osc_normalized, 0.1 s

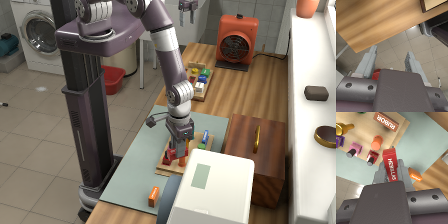R 439 -419 985, 1 -1 -100, 66 -75 1, 23. L 234 469 1061, 0 -1 -100, -58 -82 1, 60. Base. Camera 636 -1183 1722, -23 77 -60, 95 30 1

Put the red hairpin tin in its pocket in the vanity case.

[-0.024, 0.143, 0.016, -0.001, 0.000, 0.047, 1.00, 0.001, 0.002, -0.001, 0.000, 0.000, 0.000, -0.27, 0.000, 0.000, 0.000]
